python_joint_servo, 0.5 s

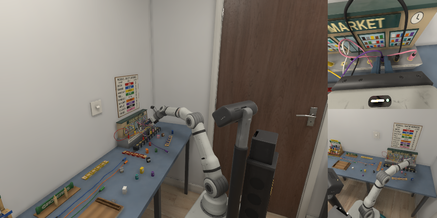R joints 21 26 74 42 43 -58, 769 -162 96, 75 21 -63, 26 -97 0, 10. Torso joints 149. Base. Camera -205 836 622, 59 -76 -27, -79 -61 -1
arm.servo_j([0.367, 0.456, 1.290, 0.739, 0.756, -1.010])
arm.gripper.move(0.010)
torso.move(0.149)
base.move(0.000, 0.000, 0.000)

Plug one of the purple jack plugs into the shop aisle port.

arm.servo_j([0.369, 0.459, 1.288, 0.742, 0.768, -1.014])
arm.gripper.move(0.000)
torso.move(0.148)
